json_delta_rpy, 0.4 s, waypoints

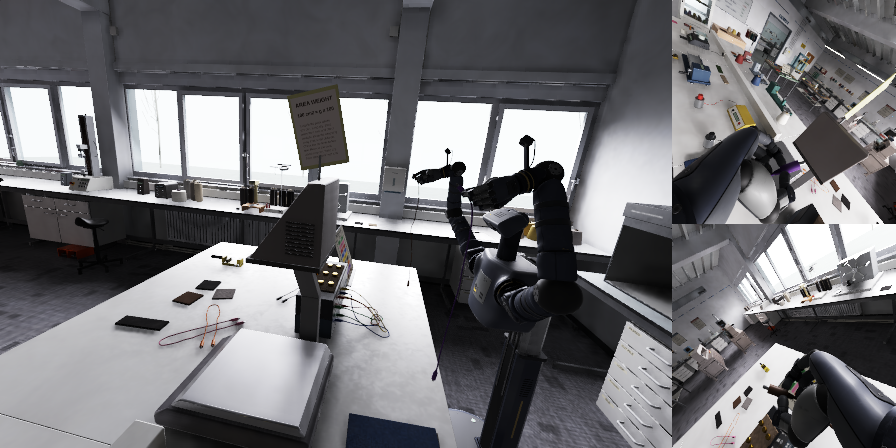R 414 -331 655, 78 48 -39, 50 -86 -7, 2, tips 18 34 106, 19 57 108, 6 44 64, -10 43 56, -22 42 51. L 390 372 673, 82 -44 -38, -43 -90 10, 1, tips 17 -35 106, 19 -56 108, 6 -45 62, -10 -43 56, -22 -42 51. Base. Camera 642 1182 761, 11 -96 -25, -99 -13 7

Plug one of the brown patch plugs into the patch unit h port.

{"right": {"position": {"x": 12.4, "y": -16.2, "z": -27.7}, "rotation": {"roll": -2.7, "pitch": 0.6, "yaw": 6.8}, "grip": 0.00, "thumb": {"thumb_x": 0.1, "thumb_y": 2.9, "thumb_z": -1.7}, "index": {"index_x": 0.8, "index_y": -4.9, "index_z": -2.4}, "middle": {"middle_x": 0.0, "middle_y": 0.0, "middle_z": 0.1}, "ring": {"ring_x": -0.1, "ring_y": 0.1, "ring_z": -0.3}, "little": {"little_x": 0.5, "little_y": 0.0, "little_z": 0.3}}, "left": {"position": {"x": 0.0, "y": 0.1, "z": 0.0}, "grip": 0.00, "thumb": {"thumb_x": 1.3, "thumb_y": -8.3, "thumb_z": -3.4}, "index": {"index_x": 1.8, "index_y": 7.9, "index_z": -4.5}, "middle": {"middle_x": 0.0, "middle_y": -0.1, "middle_z": 0.0}, "ring": {"ring_x": -0.2, "ring_y": -0.3, "ring_z": -0.2}, "little": {"little_x": 0.6, "little_y": 0.5, "little_z": 0.3}}}
